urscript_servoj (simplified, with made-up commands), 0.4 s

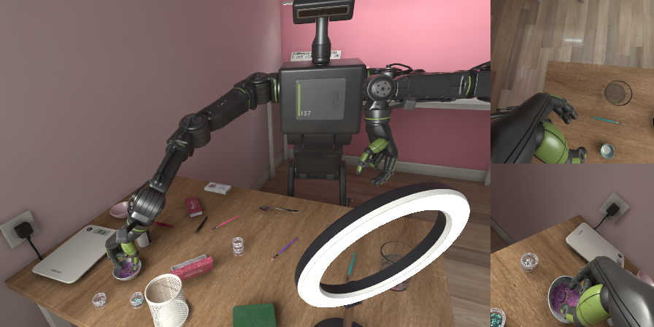R joints 77 35 -98 33 58 -71 102, 618 -513 35, 8 1 -100, 2 -100 -1, 14, tips 15 26 125, 15 67 125, 6 44 74, -10 40 66, -22 39 60. L joints 101 44 -90 127 -89 93 22, 402 125 226, 43 -48 -77, 29 -73 62, 47, tips 15 -16 124, 24 -77 125, 6 -78 125, -10 -40 66, -21 -39 59. Torso joints 374. Base. Camera 1119 -17 621, -87 -23 -45, -21 97 -8
right: servoj([1.3383, 0.6026, -1.7034, 0.5777, 1.0146, -1.2356, 1.7726])
right: rq_move(218)
right: set_thumb([0.015, 0.026, 0.125])
right: set_index([0.015, 0.067, 0.125])
right: set_middle([0.006, 0.044, 0.074])
right: set_ring([-0.010, 0.040, 0.066])
right: set_little([-0.022, 0.039, 0.060])
left: servoj([1.7657, 0.7619, -1.5752, 2.2113, -1.5564, 1.6279, 0.3887])
left: rq_move(131)
left: set_thumb([0.015, -0.016, 0.124])
left: set_index([0.024, -0.077, 0.125])
left: set_middle([0.006, -0.078, 0.125])
left: set_ring([-0.010, -0.040, 0.066])
left: set_little([-0.021, -0.039, 0.059])
set_torso([0.374])
set_base([0.000, 0.000, 0.0000])

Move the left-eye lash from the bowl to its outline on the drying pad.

right: servoj([1.3273, 0.5146, -1.6886, 0.4116, 1.0311, -1.2458, 1.7464])
right: set_little([-0.021, 0.039, 0.060])
left: set_index([0.024, -0.078, 0.125])
